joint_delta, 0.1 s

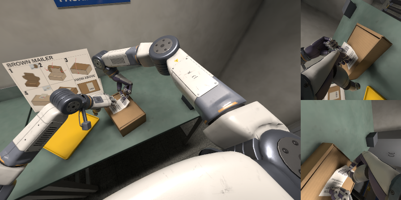R joints 96 5 -118 51 114 -107 116, 555 -87 113, -55 27 -80, -1 -95 -31, 0, tips 14 40 123, 16 53 125, 6 45 63, -10 43 56, -22 42 51. L joints 50 29 -54 110 53 -73 -25, 531 32 102, 36 11 -93, -16 99 5, 80, tips 15 1 124, 21 -94 125, 4 -94 125, -12 -95 122, -28 -96 106. Torso joints 730. Base. Head -26 49. Camera 118 -33 579, 59 -28 -76, -44 -90 0

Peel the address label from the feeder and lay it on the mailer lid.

R497495499487498498493501t501496500i500504499m500500501r500499500l500500500 L502496494493498495498501t500500500i502498499m500500500r500500500 B500500500
